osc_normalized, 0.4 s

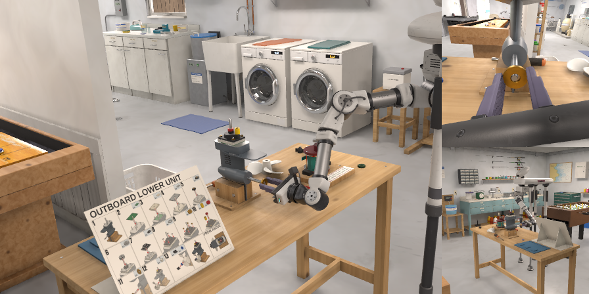R 514 595 112, 98 19 0, 18 -94 27, 31. Base. Camera -826 1622 858, 80 -50 -33, -55 -83 -7

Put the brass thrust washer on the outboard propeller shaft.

[0.060, 0.020, 0.006, 0.000, 0.000, 0.000, 0.99, 0.000, 0.000, 0.000]
